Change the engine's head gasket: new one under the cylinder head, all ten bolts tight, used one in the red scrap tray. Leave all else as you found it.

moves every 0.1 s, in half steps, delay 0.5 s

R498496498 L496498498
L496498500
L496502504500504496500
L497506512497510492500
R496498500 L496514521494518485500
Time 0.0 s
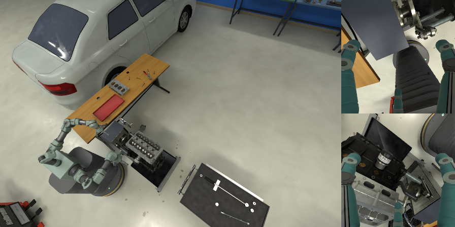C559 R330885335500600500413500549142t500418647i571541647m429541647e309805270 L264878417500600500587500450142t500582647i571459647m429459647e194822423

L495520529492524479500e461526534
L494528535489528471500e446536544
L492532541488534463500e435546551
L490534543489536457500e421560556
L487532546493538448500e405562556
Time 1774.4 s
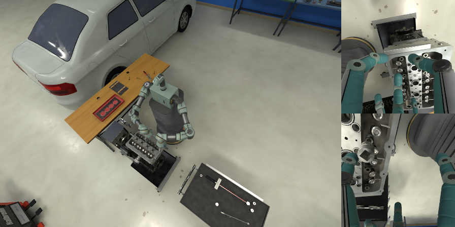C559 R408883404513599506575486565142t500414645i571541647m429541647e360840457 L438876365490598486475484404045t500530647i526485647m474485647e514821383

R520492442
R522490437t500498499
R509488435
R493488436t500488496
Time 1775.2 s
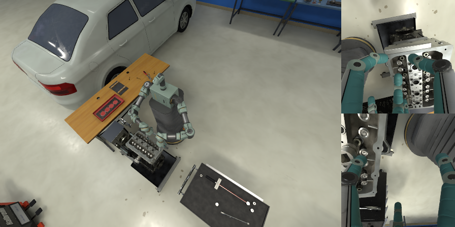C559 R411883406514599506575485564142t500427650i571541647m429541647e360841457 L439876366490598485475483405045t500530647i526485647m474485647e514821384

R489506571t500505502e457522533
R509508567t500509504
R519504524t500508503
R519494474t500502501
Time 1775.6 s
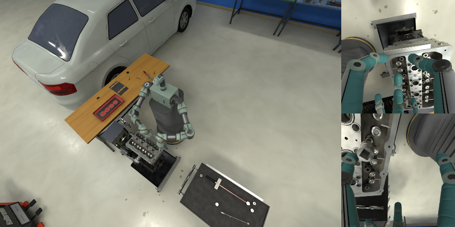C559 R408883402514599506575486565142t500416645i571541647m429541647e363839455 L438876365490598486475484404045t500530647i526485647m474485647e514821383

R520492442t500499500
R519490436
R511488432t500493498
R493488436t500487495
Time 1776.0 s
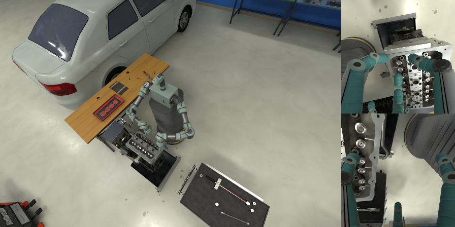C559 R407884414514599505575486565142t500418647i571541647m429541647e354842461 L438876366490598485475483405045t500530647i526485647m474485647e514821383

R480494478t500486495
R477500531t500496498
R475504565t500501500
R475504571t500503501
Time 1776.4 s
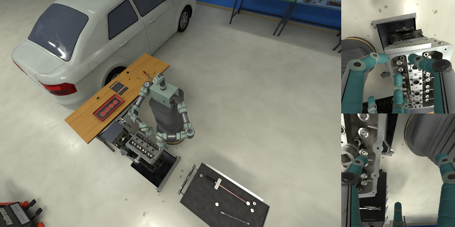C559 R412883404514599506575485564142t500427650i571541647m429541647e363840456 L439876366490598485475483405045t500530647i526485647m474485647e514821384

R491506571t500505502e457520533
R507508572t500509504e469522527
R513506551t500507503
R507502527t500501501
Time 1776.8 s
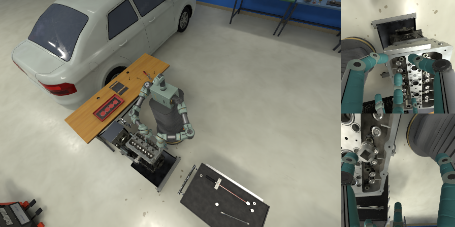C559 R408883402514599506575486565142t500415646i571541647m429541647e363839455 L438877365490598486475484404045t500530647i526485647m474485647e514821383

Rt500499500
Rt500498499
hold
R500496498
